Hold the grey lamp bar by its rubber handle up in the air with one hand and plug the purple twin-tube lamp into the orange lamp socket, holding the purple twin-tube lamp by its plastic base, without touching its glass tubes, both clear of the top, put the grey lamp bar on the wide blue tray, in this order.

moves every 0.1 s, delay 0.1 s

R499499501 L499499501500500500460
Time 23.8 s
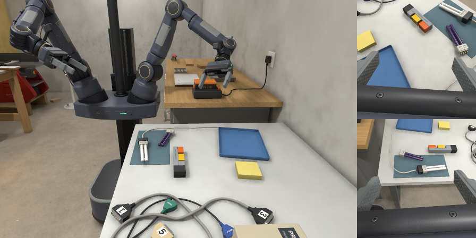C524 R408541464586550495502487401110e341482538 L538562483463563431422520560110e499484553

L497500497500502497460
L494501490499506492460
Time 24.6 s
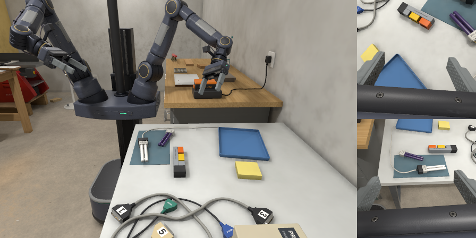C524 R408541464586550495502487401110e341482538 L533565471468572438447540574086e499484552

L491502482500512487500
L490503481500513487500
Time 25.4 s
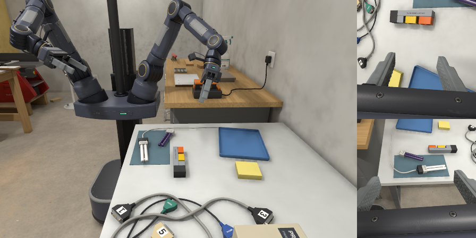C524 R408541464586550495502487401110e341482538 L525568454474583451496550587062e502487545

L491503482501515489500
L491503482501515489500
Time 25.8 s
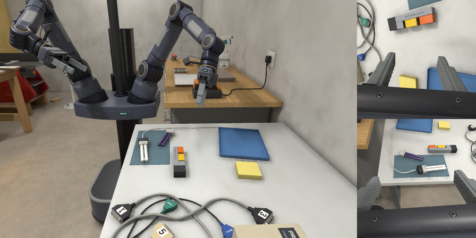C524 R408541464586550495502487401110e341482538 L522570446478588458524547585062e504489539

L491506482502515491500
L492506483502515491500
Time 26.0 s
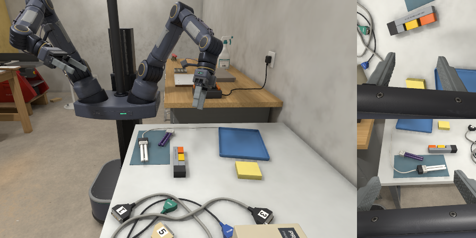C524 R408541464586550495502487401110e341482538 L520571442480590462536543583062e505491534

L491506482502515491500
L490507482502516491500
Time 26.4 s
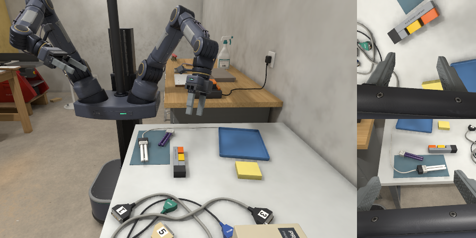C524 R408541464586550495502487401110e341482538 L516575433484594469560534572062e506495525

L491510482502515492500
L491511482503516492500
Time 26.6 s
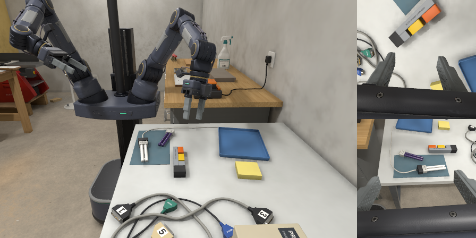C524 R408541464586550495502487401110e341482538 L514577429486595473570529565062e506498520

L492513482503516492500
L491515482503516492500
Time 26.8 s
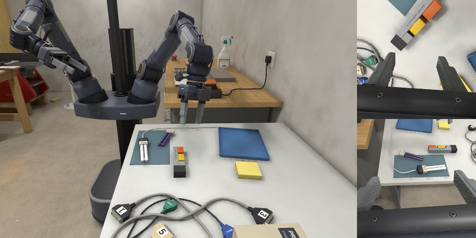C524 R408541464586550495502487401110e341482538 L513580425489597477579523557062e505501514

L491515482503516493500
L491516481503516494500
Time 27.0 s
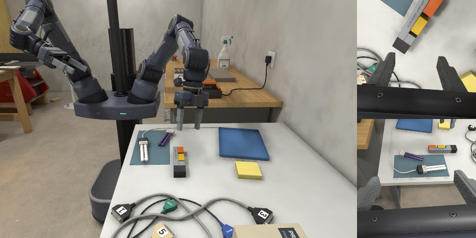C524 R408541464586550495502487401110e341482538 L511584421492598481587517547062e504504509

L491517481504516495500
L491517482504516495500
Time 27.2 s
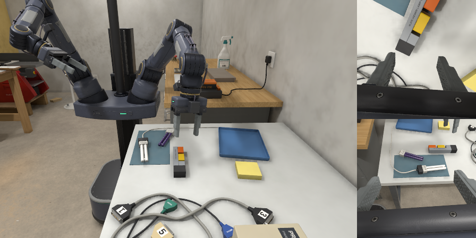C524 R408541464586550495502487401110e341482538 L509588416493599484592512536062e502509503

L491516483504516495500
L492516483504516495500
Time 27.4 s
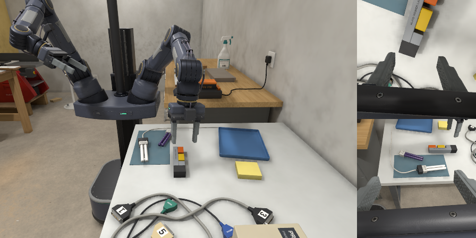C524 R408541464586550495502487401110e341482538 L507591412495599488597507525062e501515497

L492514484504514495500
L494512487503512496500
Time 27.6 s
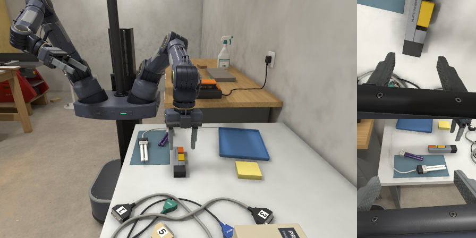C524 R408541464586550495502487401110e341482538 L505595408498600492599503513062e498521491

L495508492502508498500
hold
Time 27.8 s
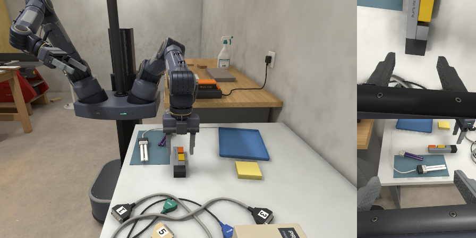C524 R408541464586550495502487401110e341482538 L504598406500600495600501505062e495526487

hold
hold
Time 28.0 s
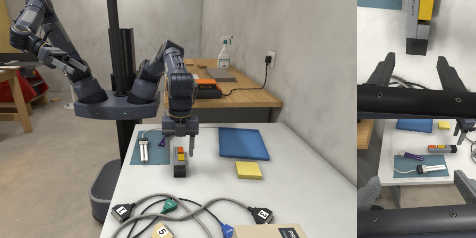C524 R408541464586550495502487401110e341482538 L504598405500600495600500504062e494528485

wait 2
L499498502
hold
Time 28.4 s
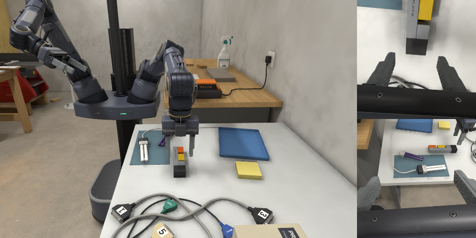C524 R408541464586550495502487401110e341482538 L504598405500600495600500504062e494528485

hold
hold
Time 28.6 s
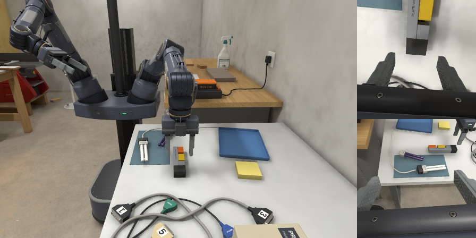C524 R408541464586550495502487401110e341482538 L504598405500600495600500504062e494528486

L500514500
L500528500499500499500
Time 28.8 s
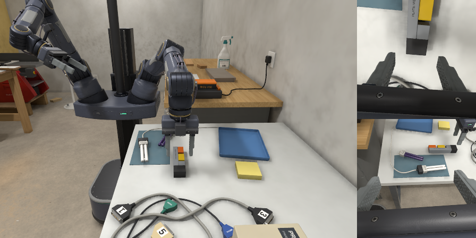C524 R408541464586550495502487401110e341482538 L504598405500600495600500504062e494528486

R500500501 L500534500
L501529500
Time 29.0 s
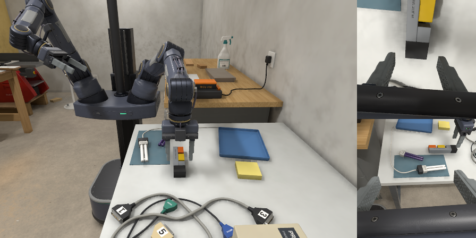C524 R408541464586550495502487401110e341482538 L504604405500600495600500504062e494530485

L500525500
L500518500
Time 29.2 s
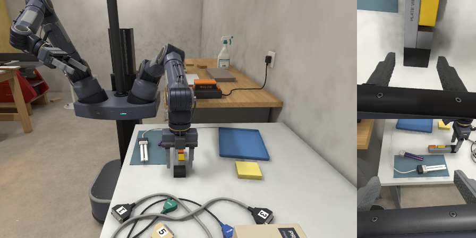C524 R408542464586550495502487401110e341482538 L504611405501600495600500504062e495533484

L500510500
hold
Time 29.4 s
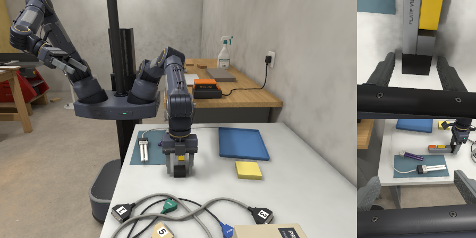C524 R408542464586550495502487401110e341482538 L504615405501600495600500504062e495535483

hold
hold
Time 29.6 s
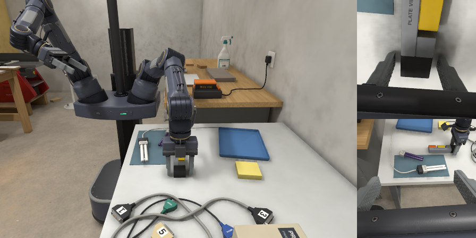C524 R408542464586550495502487401110e341482538 L504616405501600494600500504062e495535483

L499498501500500500460
L499499501500500500460
L499499501500500500460
hold
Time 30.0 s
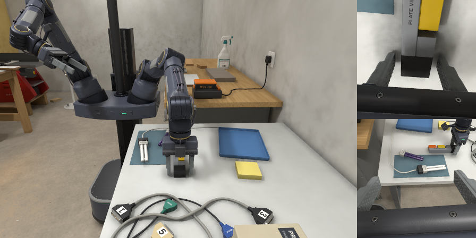C524 R408541464586550495502487401110e341482538 L504616405501600494600500504062e495535483

L500499501500500500460
L500499501500500500460
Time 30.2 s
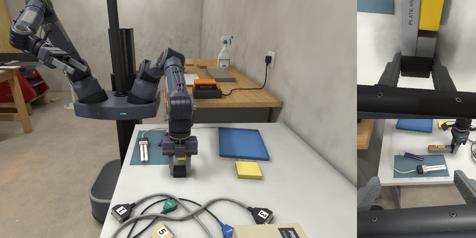C524 R408542464586550495502487401110e341482538 L504616405501600495600500504039e495535483

L500499501500500500490
L499499502500500500490
L500490503500497500490
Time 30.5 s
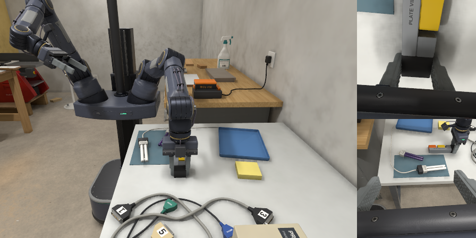C524 R408542464586550495502487401110e341482538 L504616404501600495600500504039e495536483

L502474505500491500500
L504468506500486500500e503485507
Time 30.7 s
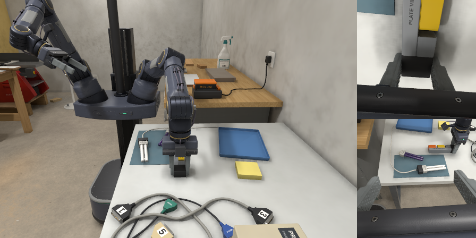C524 R408542464586550495502487401110e341482538 L504615405501600495600500506039e495534483

L505475508500483500500
L506488509500482500500
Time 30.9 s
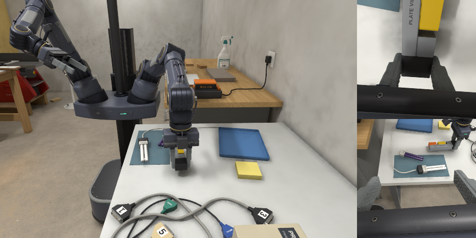C524 R408541464586550495502487401110e341482538 L505608406501600494599500516039e496530485

L505494508500482500500
L505498508501482500500
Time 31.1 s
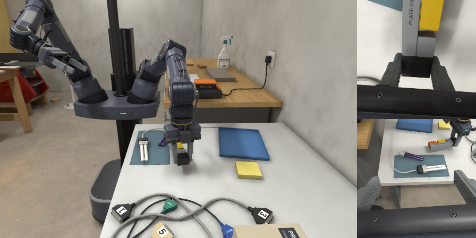C524 R408542464586550495502487401110e341482538 L506605408502600494595500530039e496527487

L505499509501482500500
L505499509500482500500
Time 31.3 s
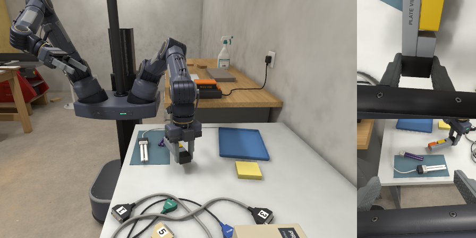C524 R408542464586550495502487401110e341482538 L508605409503600495590500543039e496526487

L506498509500481500500
L506498508500481500500
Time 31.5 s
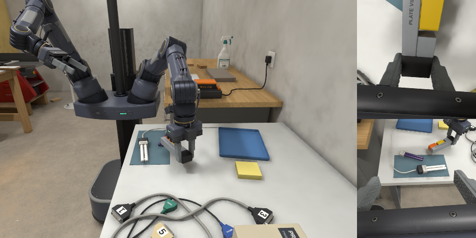C524 R408542464586550495502487401110e341482538 L509605411503600496583499555039e497524488

L505499509500481500500
L505499509500482500500
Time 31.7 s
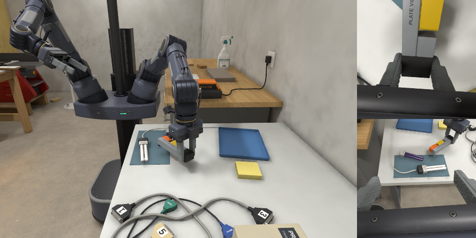C524 R408541464586550495502487401110e341482538 L510605412504600496574500567039e497523489

L505499509501482500500
L505499508500482500500
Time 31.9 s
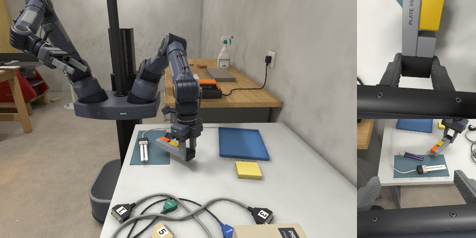C524 R408542464586550495502487401110e341482538 L512605414505600497564499577039e497522490

L505499508500482500500
L505498509500481500500
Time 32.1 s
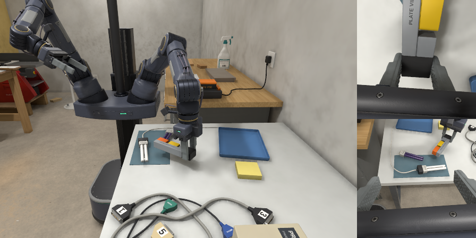C524 R408542464586550495502487401110e341482538 L513605416505600498553499585039e497521490

L505499509500481500500
L505499509500481500500
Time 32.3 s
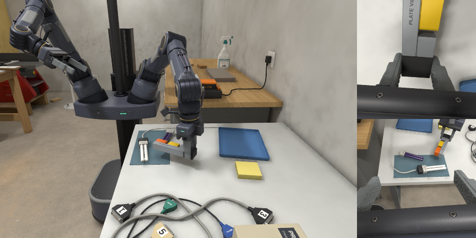C524 R408542464586550495502487401110e341482538 L514605417506600498540499591039e496520491

L505499509500482500500
L505498509500482500500
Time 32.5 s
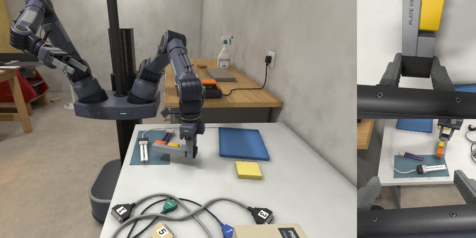C524 R408542464586550495502487401110e341482538 L515605419506600499527499596039e496519492

L505499509500482500500
L505499508500482501500
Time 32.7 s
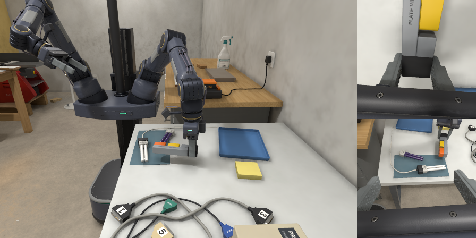C524 R408542464586550495502487401110e341482538 L516605421506600500513499599039e496517492

L505499508500481501500
L505499509500481500500
